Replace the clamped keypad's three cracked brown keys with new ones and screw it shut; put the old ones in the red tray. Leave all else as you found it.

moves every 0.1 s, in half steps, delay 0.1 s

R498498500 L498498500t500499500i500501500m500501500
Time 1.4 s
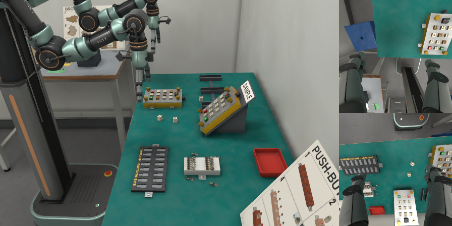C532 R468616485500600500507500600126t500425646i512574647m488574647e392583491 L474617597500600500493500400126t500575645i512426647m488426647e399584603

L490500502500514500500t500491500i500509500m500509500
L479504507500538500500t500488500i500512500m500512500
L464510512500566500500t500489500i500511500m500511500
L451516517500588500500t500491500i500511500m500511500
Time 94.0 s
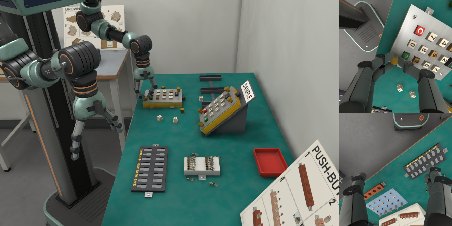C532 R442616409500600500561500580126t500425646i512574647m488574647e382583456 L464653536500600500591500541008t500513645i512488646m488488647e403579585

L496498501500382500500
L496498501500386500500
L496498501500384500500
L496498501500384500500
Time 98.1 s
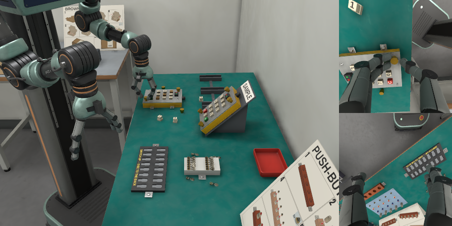C532 R442616409500600500561500580126t500425646i512574647m488574647e382583456 L463652536500600500405500530018t500518645i512483647m488483647e402578584

L501498504500610500500
L500498502500612500500
L500498500500614500500
L500500500500614500500
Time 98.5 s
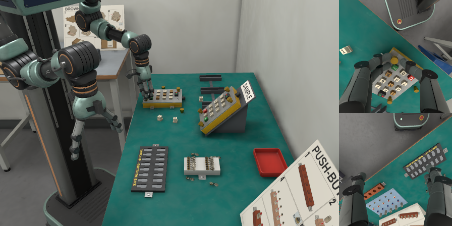C532 R442616409500600500561500580126t500425646i512574647m488574647e382583456 L463652536500600500457500590018t500518645i512483647m488483647e402578585

L500500502500614500500
L500498502500610500500
L500498500500614500500
L502498500500612500500
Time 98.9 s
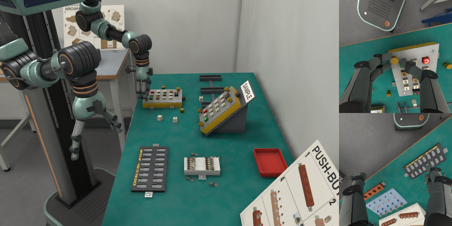C532 R442616409500600500561500580126t500425646i512574647m488574647e382583456 L463652537500600500539500592018t500518645i512483647m488483647e403578585

L500498500500612500500
L500500500500610500500
L500502498500610500500
L500502498500614500500
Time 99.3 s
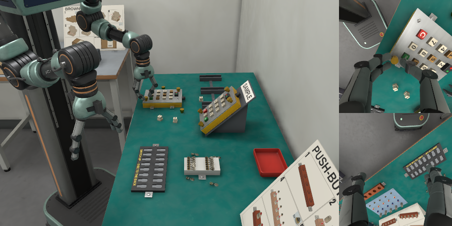C532 R442616409500600500561500580126t500425646i512574647m488574647e382583456 L464653536500600500595500533018t500518645i512483647m488483647e403579585

L498502498500614500500
L498500498500592498500
L498500500500548498500
hold
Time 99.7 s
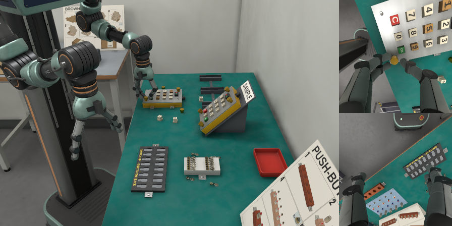C532 R442616409500600500561500580126t500425646i512574647m488574647e382583456 L464653536500600500592500462018t500518645i512483647m488483647e403579584

hold
L498498500
Lt500496500i500505500m500505500
hold
Li500505500m500505500
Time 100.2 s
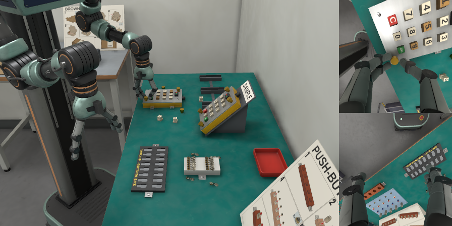C532 R442616409500600500561500580126t500425646i512574647m488574647e382583456 L464653536500600500592500460015t500517645i512485647m488485647e403579584

L498498500500498500500t500496501i500505500m500506500
L500498500500494500500t500501500i500501499m500501499
L500498502500492500500t500497499i500503499m500503499
L500500502500472500500t500494497i500505498m500505498
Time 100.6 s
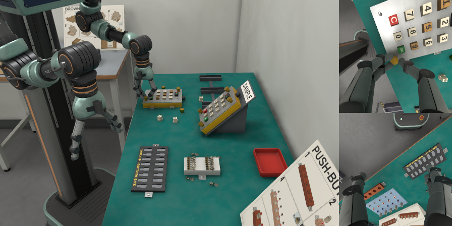C532 R442616409500600500561500580126t500425646i512574647m488574647e382583456 L464653536500600500593500463011t500515646i512487647m488487647e403579584

L498500502500430500500t500491496i500507497m500507497
L498498502500398500500t500495498i500504498m500505498
L498498502500386500500i500504498
L497498503500384500500t500494498i500505498
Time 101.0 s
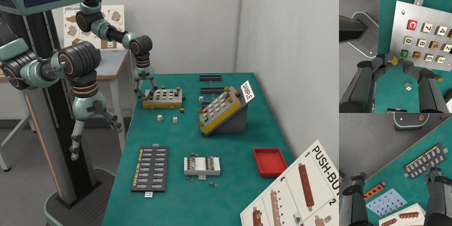C532 R442616409500600500561500580126t500425646i512574647m488574647e382583456 L464653536500600500598500518008t500514645i512488646m488488646e403579585

L497498503500386500500m500505498
L497498503500384500500t500493497i500506498
L497498503500382500500m500506498
L494498501500386498500
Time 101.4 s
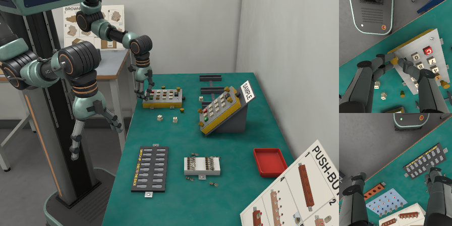C532 R442616409500600500561500580126t500425646i512574647m488574647e382583456 L464653536500600500550500587008t500513645i512488646m488488646e403579585

L494498501500382498500
L496498499498384500500
L496498499498382500500
L496498499500382500500
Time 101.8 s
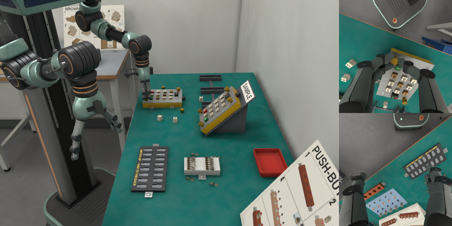C532 R442616409500600500561500580126t500425646i512574647m488574647e382583456 L463653536500600500465500594008t500513645i512488646m488489646e402578585

L496498499500384500500
L498498498500382500500
L497498497500384500500
L497498497500384500500
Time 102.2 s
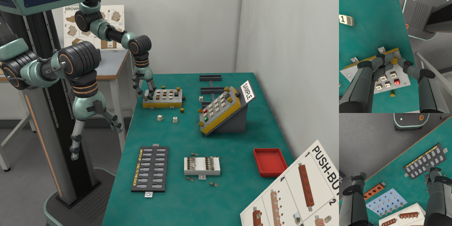C532 R442616409500600500561500580126t500425646i512574647m488574647e382583456 L463653536500600500406500533008t500513645i512488646m488489646e402578585

L498498498500384500500
L500498498500384498500
L500498498500382498500
L500498498500384500500
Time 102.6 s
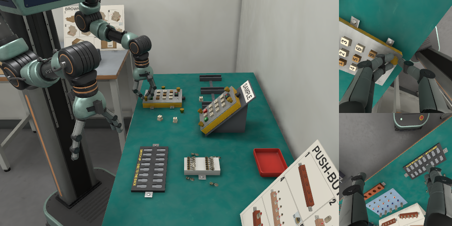C532 R442616409500600500561500580126t500425646i512574647m488574647e382583456 L463653536500600500414500449008t500513645i512488646m488489647e402579584

L500498498498384500500
L502498500500382498500
L502498500500388500500
L500498500500390500500
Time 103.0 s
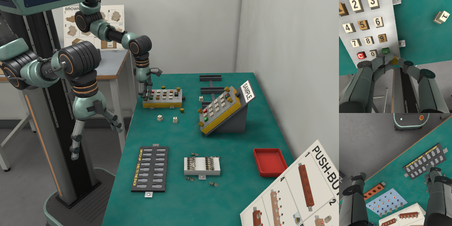C532 R442616409500600500561500580126t500425646i512574647m488574647e382583456 L463653535500600500483500401008t500513645i512488646m488488647e402579584

L500498502500388500500
L500498502500398498500
L500498502500440498500
L498498500500480500500
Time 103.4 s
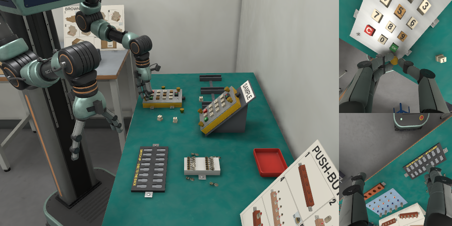C532 R442616409500600500561500580126t500425646i512574647m488574647e382583456 L464653536500600500555500417008t500513645i512488646m488488647e403579584

hold
hold
L498498500500502500500t500495498i500504498m500504498
L498498500500510500500t500499500i500501500m500501500
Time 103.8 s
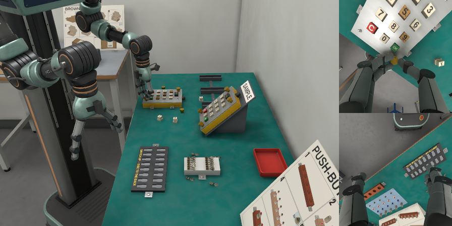C532 R442616409500600500561500580126t500425646i512574647m488574647e382583456 L464653536500600500558500419008t500513645i512488646m488488647e403579584

L498496500500548500500t500501500i500499500m500499500
L498496500500588500500t500502500i500498500m500498500
L498496500500606500500t500503500i500497500m500496500
L496496501500612500500t500503500
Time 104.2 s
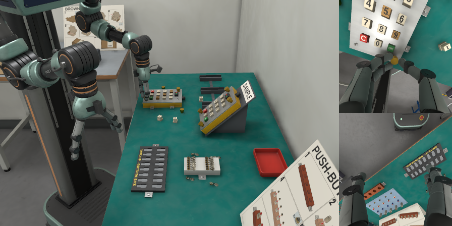C532 R442616409500600500561500580126t500425646i512574647m488574647e382583456 L464653535500600500517500401012t500515645i512486647m488487647e403579584

L496496501500612500500t500502500i500498500
L496498501500612500500i500498500m500497500
L496500501500610500500m500498500
L497500503500612500500t500501500
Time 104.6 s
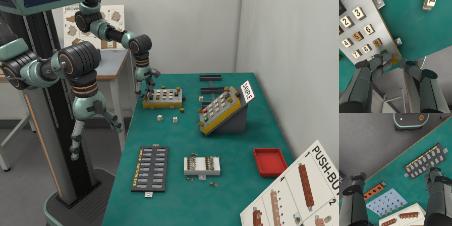C532 R442616409500600500561500580126t500425646i512574647m488574647e382583456 L463652535500600500438500421017t500517645i512484647m488483647e402579584

L497498503500614500500i500499500
L497498503500614500500
L497498503500612500500
L498498502500612500500
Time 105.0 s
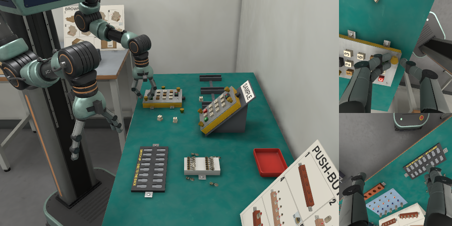C532 R442616409500600500561500580126t500425646i512574647m488574647e382583456 L463652536500600500400500494018t500518645i512483647m488483647e402579584

L498498502500612500500
L500498502500612500500
L501498504500612500500
L501500504500612500500
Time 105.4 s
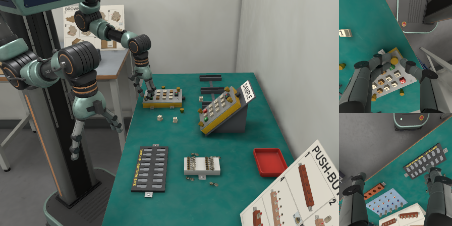C532 R442616409500600500561500580126t500425646i512574647m488574647e382583456 L463652536500600500429500570019t500518645i512483647m488482647e402578585

L500500502500612500500
L500498500500610500500
L500498500500612500500
L500498500500614500500
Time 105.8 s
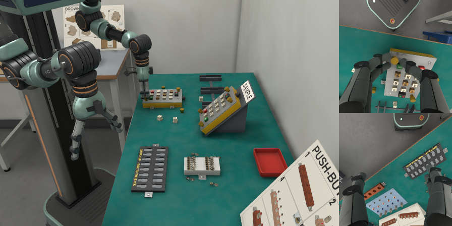C532 R442616409500600500561500580126t500425646i512574647m488574647e382583456 L463652536500600500505500600019t500518645i512483647m488482647e402578585

L500498502500612500500
L500498500500612500500
L500500500502614500500
L500500500502612500500
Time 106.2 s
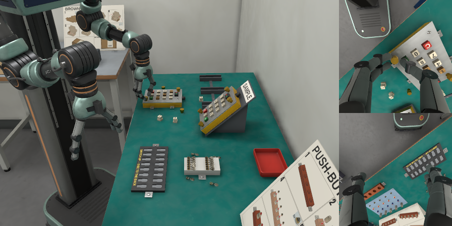C532 R442616409500600500561500580126t500425646i512574647m488574647e382583456 L464652536500600500577500563019t500518645i512483647m488482647e403578586

L500502498500614500500
L500502498500612500500
L498502498500610500500
L498500498500578500500
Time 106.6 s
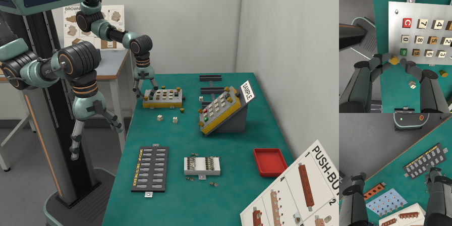C532 R442616409500600500561500580126t500425646i512574647m488574647e382583456 L464653536500600500599500484019t500518645i512483647m488482647e403579585

L498500500500532500500
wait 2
Lt500499501i500502500m500502500
Lt500496501i500505500m500506500
L498498500500498498500t500496500
